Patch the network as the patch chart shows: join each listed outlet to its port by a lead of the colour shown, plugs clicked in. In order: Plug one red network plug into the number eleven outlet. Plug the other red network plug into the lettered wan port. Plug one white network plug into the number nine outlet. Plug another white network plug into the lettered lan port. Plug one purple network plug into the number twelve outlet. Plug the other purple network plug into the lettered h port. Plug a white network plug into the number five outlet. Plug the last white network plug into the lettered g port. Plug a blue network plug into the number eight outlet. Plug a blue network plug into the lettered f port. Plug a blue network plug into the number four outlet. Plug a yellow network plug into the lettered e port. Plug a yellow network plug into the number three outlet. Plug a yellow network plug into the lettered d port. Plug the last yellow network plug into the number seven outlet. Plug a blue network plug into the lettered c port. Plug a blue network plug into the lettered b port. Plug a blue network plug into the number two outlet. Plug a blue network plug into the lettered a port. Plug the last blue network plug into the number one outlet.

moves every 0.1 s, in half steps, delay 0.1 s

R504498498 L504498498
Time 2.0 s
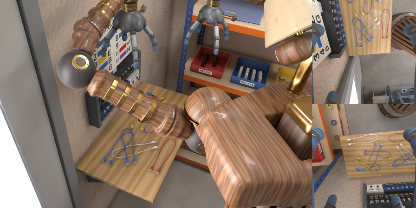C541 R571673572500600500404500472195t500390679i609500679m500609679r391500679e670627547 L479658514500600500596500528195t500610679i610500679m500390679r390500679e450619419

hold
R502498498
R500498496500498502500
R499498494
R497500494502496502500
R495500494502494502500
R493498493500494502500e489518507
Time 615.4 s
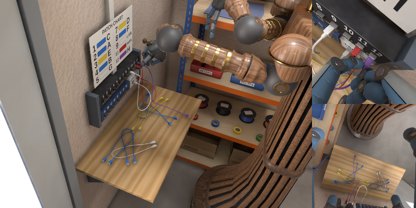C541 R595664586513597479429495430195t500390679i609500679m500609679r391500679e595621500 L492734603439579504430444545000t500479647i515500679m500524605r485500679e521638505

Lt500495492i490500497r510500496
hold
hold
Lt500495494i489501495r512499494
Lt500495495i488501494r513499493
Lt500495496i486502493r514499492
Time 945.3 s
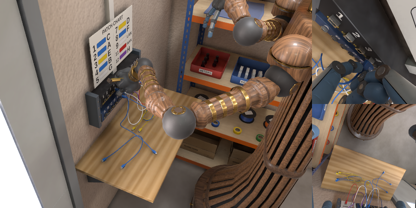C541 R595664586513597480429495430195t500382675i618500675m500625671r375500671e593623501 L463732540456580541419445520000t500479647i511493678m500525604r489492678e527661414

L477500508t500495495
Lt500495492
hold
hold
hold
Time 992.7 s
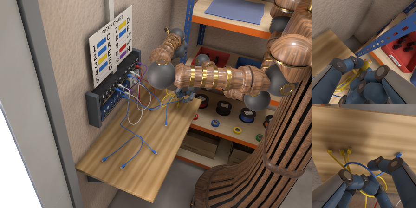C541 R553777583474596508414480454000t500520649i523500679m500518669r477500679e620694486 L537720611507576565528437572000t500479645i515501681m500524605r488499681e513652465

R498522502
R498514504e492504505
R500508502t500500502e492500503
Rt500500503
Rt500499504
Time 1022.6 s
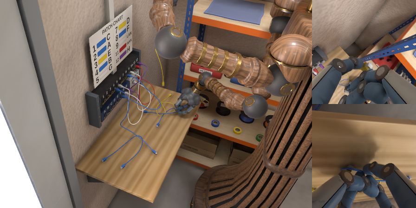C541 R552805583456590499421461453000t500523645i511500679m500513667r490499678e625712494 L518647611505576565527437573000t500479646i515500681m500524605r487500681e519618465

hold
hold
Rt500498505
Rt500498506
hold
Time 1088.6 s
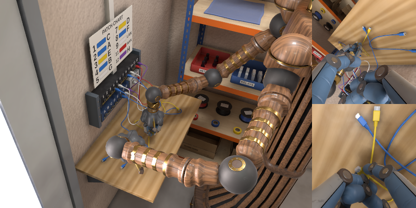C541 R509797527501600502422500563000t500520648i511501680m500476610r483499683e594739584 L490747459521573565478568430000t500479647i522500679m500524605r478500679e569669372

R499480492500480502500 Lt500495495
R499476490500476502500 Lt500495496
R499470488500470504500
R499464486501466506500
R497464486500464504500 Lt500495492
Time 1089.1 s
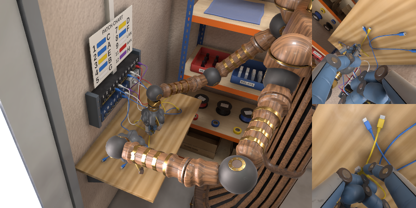C541 R508791524499600503410497544000t500519648i511501680m500476610r483499683e592737584 L490747459521573565478568430000t500479649i522500679m500524605r478500679e569669372

R497464486500462504500e477478508
R499464486498462504500 Lt500495492
R497464486498462504500 Lt500495493
R497464486498464504500
R499464486498464504500 Lt500495494
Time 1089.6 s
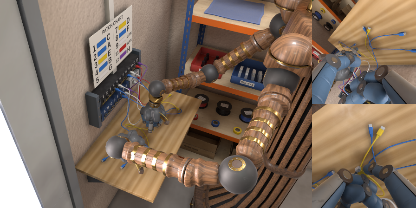C541 R506782520493600501401493509000t500520648i511501680m500476610r483499683e588733587 L490747459521573565478568430000t500479647i522500679m500524605r478500679e569669372

R499464486498462504500 Lt500495495
R497464488498462502500 Lt500495495
R497464490498464502500 Lt500495496
R497464492498464502500
R497464492498462502500
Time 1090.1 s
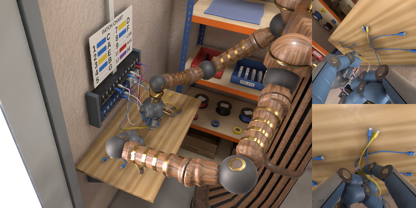C541 R505772516490599497404490474000t500519648i511501680m500476610r483499683e584729589 L490747459521573565478568430000t500479649i522500679m500524605r478500679e569669372

R497462492498462502500e477472512 Lt500495492
R497464492498462502500
R497464494498462502500 Lt500495492
R497464494498462502500 Lt500495493
R497462494496464502500
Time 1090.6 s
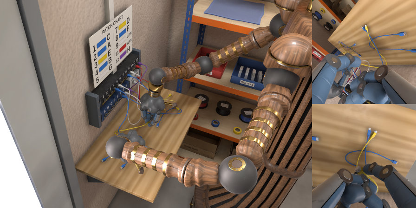C541 R503762513490599492420487441000t500520648i511501680m500476610r483499683e579723592 L490747459521573565478568430000t500479647i522500679m500524605r478500679e569669372

R497464494496464500500 Lt500495494
R495464494498462500500 Lt500495495
R497464494498462500500 Lt500495495
R497462494498462502500 Lt500495496
R497462494498464502500
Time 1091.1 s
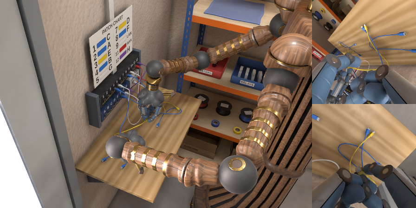C541 R502753511493599487447485417000t500519648i511501680m500476609r483499683e574716594 L490747459521573565478568430000t500479649i522500679m500525604r478500679e569669372

R497460494498464502500
R497460492500464504500e476460498 Lt500495492
R497458492503464506500
R499456494505464508500 Lt500495492
R499454494507464509500 Lt500495493
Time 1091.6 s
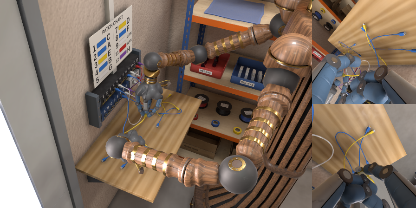C541 R500742509495599485480484403000t500520648i510501680m500476610r483499683e569707594 L490746459521573565478568430000t500479647i522500679m500524605r478500679e569669372

R499452494507466509500e474448502
R501450494507466511500e473436512 Lt500495494
R502450496507466513500e477442510 Lt500495495
R502450496507466513500 Lt500495495
R501452494505466514500 Lt500495496
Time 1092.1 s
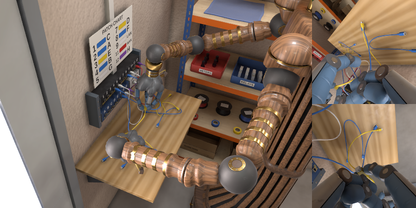C541 R499729507488599490515491402000t500519648i510501680m500476609r483499683e563693597 L490746459521573565478568430000t500479648i522500679m500524604r478500679e569669372

R501450494503466514500
R502450496503466514500
R502452498503466516500 Lt500495492
R502454496501466516500
R500454498499466514500 Lt500495492
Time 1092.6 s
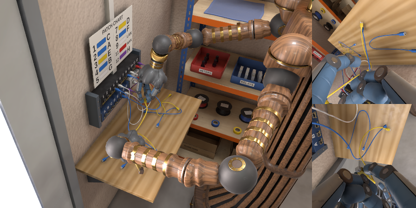C541 R498716505478597489547500412000t500520648i510501680m500476610r483499683e560685599 L490747459521573565478568430000t500479649i522500679m500524605r478500679e569669372

R500452498499466514500 Lt500495493
R502452498499466516500
R502454498497466514500 Lt500495494
R500454498495464514500 Lt500495495
R500454498495464514500e500480522 Lt500495495
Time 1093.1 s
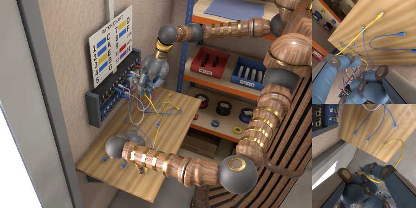C541 R498704504470594481571508430000t500519649i511501680m500476609r483499683e560680605 L490747459521573565478568430000t500479647i522500679m500524605r478500679e569669372

R502454498495466514500 Lt500495496
R502456500495468512500
R500462500493472511500
R500468500495476508500 Lt500495492
R500474500497480508500
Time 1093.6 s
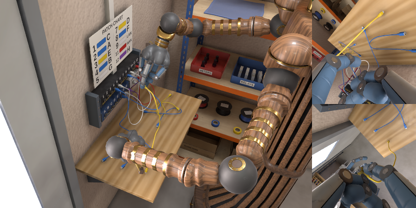C541 R497691502467588466589517458000t500520648i511501680m500476610r483499683e560676611 L490746459521573565478568430000t500479649i522500679m500524605r478500679e569669372

R502478500497484506500 Lt500495492
R504484500496488504500 Lt500495493
R504488502496492502500
R504494502 Lt500495494
Lt500495495
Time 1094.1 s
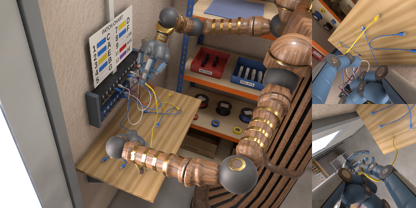C541 R496686502468585459593521470000t500519648i511501680m500476609r483499683e561676613 L490747459521573565478568430000t500479647i522500679m500524605r478500679e569669372

Lt500495495
Lt500495496
hold
hold
Lt500495492
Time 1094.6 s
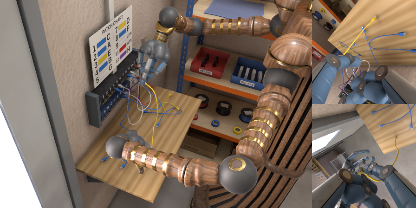C541 R496686502468585458593520470000t500520648i511501680m500476610r483499683e561676613 L490747459521573565478568430000t500479649i522500679m500524605r478500679e569669372

hold
Lt500495492
Lt500495493
hold
Lt500495494
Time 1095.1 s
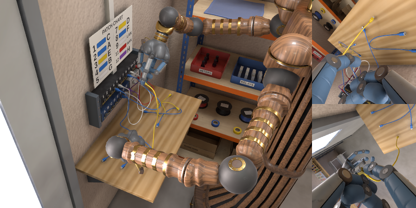C541 R496686502468585458593520470000t500519648i511501680m500476609r483499683e561676613 L490747459521573565478568430000t500479647i522500679m500524605r478500679e569669372

Lt500495495
Lt500495495
Lt500495496
hold
hold
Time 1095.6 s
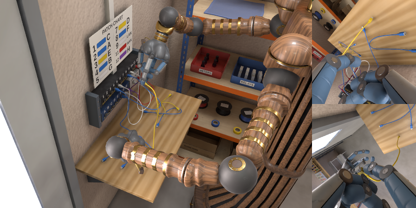C541 R496686502468585458593520470000t500520648i511501680m500476610r483499683e561676613 L490747459521573565478568430000t500479649i522500679m500525604r478500679e569669372

Lt500495492
hold
Lt500495492
Lt500495493
hold
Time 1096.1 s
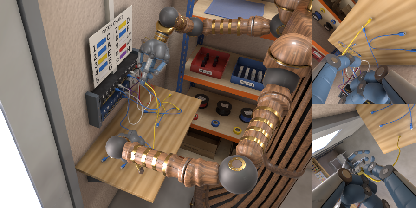C541 R496686502468585458593520470000t500519648i511501680m500476609r483499683e561676613 L490747459521573565478568430000t500479647i522500679m500524605r478500679e569669372

Lt500495494
Lt500495495
Lt500495495
Lt500495496
hold
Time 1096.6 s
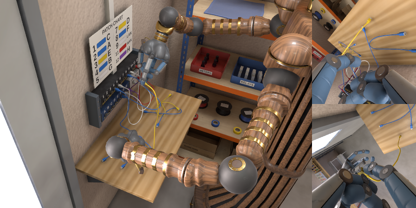C541 R496686502468585458593520470000t500520648i511501680m500476609r483499683e561676613 L490747459521573565478568430000t500479649i522500679m500525604r478500679e569669372

hold
Lt500495492
hold
Lt500495492
Lt500495493
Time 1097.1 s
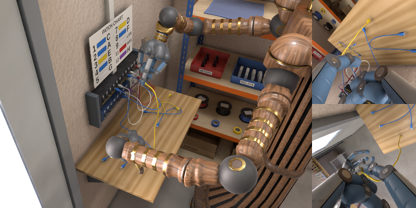C541 R496686502468585458593520470000t500519648i511501680m500476609r483499683e561676613 L490747459521573565478568430000t500479648i522500679m500524605r478500679e569669372

hold
Lt500495494
Lt500495495
Lt500495495
Lt500495496
hold
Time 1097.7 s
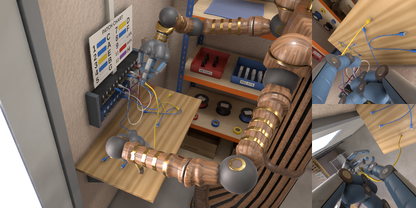C541 R496686502468585458593520470000t500520648i511501680m500476609r483499683e561676613 L490747459521573565478568430000t500479649i522500679m500525604r478500679e569669372

hold
Lt500495492
hold
Lt500495492
L504500504t500495493
L508508505500498500500
L513516507502494500500t500495494
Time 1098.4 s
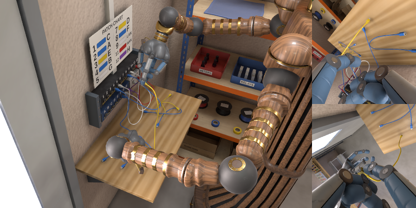C541 R496686502468585458593520470000t500520647i511501680m500476609r483499683e561676613 L491747459521573565478568430000t500479647i522500679m500524605r478500679e569669372

L517524511504492502500t500495495
L521536514504490502500t500495495e522538496
L526546518504488500500t500495496e522544498
R502498502500500502500 L530552517504486500500e526544498
L532556521504486500500e530546497
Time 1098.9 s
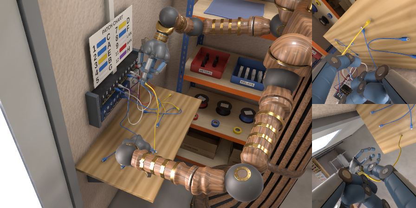C541 R496686502468585458593520470000t500520648i511501680m500476609r483499683e561676613 L495756462516571569484571431000t500479649i522500679m500524605r478500679e575677370

L532558521504486500500t500495492
L532558521506486499500
L532558521506484501500t500495492
L534560521504484502500t500495493
L534558521504484500500
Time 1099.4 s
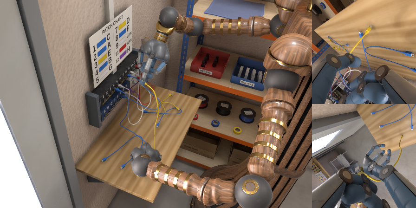C541 R496686502467585458593521470000t500520647i511501680m500476609r483499683e561676613 L503774469505567574495574433000t500479647i522500679m500524605r478500679e585689369

L532558521504486500500t500495494e535550509
L532558521504486500500t500495495
L530556521504486500500t500495495
L528548520504486502500t500495496
L523540514504488502500
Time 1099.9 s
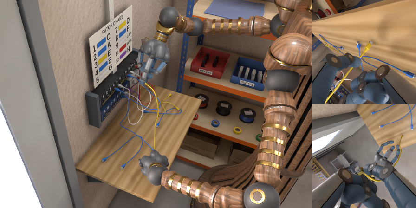C541 R496686502467585458593521470000t500520648i511501680m500476609r483499683e561676613 L511790474495563577504577437000t500479649i522500679m500525604r478500679e595701371

L519530510502492500500
L515522509t500495492
L509514507500496500500
L504504504t500495492
L504498500500500500500t500495493
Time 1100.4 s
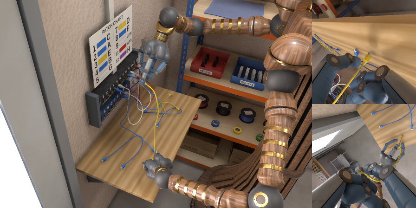C541 R496686502467585458593521470000t500520647i511501680m500476609r483499683e561676613 L514798477490562578508579439000t500479647i522500679m500524605r478500679e601707372

hold
Lt500495494
L502498502t500495495
Lt500495495
L500498502t500495496
hold
L502496500
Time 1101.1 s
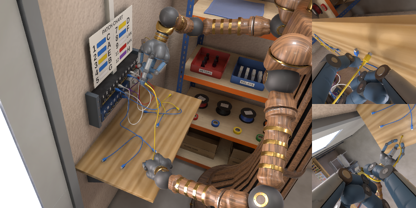C541 R496686502467585458593521470000t500519648i511501680m500476609r483499683e561676613 L514797477490562578508579439000t500479649i522500679m500524605r478500679e601707372

Lt500495492
hold
L502498502t500495492
L501504508498498500500t500495493
L499510514498496498500
L496516520498494496500t500495494e481510512
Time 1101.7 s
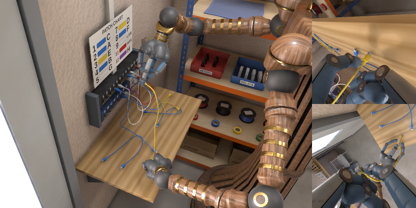C541 R496686502467585458593521470000t500520648i511501680m500476609r483499683e561676613 L514798477490562578508578439000t500479647i522500679m500524605r478500679e600707372

L496520524496494496500t500495495e475508512
L496520522496496496500t500495495e475508512
L498514520498498498500t500495496
L499510514
L501506510
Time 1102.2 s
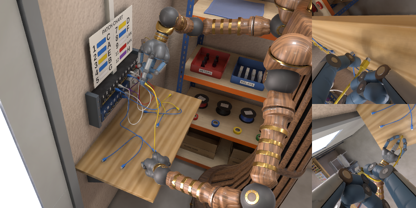C541 R496686502467585458593521470000t500519648i511501680m500476609r483499683e561676613 L512803483489564576513577437000t500479649i522500679m500524605r478500679e595709375

L503502506t500495492
hold
Lt500495492
Lt500495493
hold
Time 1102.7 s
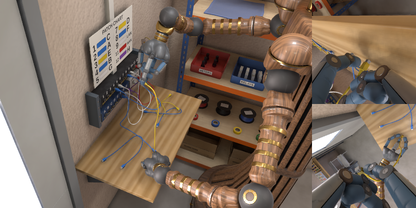C541 R496686502467585458593521470000t500520648i511501680m500476609r483499683e561676613 L512804484489564576513577437000t500479647i522500679m500524605r478500679e594710376

Lt500495494
Lt500495495
Lt500495495
Lt500495496
hold
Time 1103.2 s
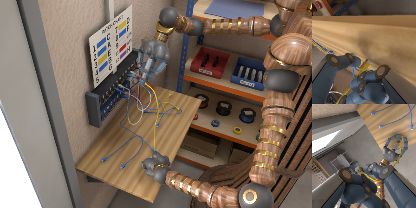C541 R496686502467585458593521470000t500519648i511501680m500476609r483499683e561676613 L512804484489564576513577437000t500479649i522500679m500525604r478500679e594710376

hold
Lt500495492
hold
Lt500495492
Lt500495493
hold
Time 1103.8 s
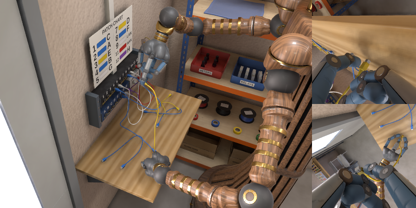C541 R496686502467585458593521470000t500520648i511501680m500476609r483499683e561676613 L512804484489564576513577437000t500479647i522500679m500524605r478500679e594710376

Lt500495494
Lt500495495
L502498502502500500500t500495495
L500500504506500501500t500495496
L500500504510500501500
L502500504510502501500
Lt500495492
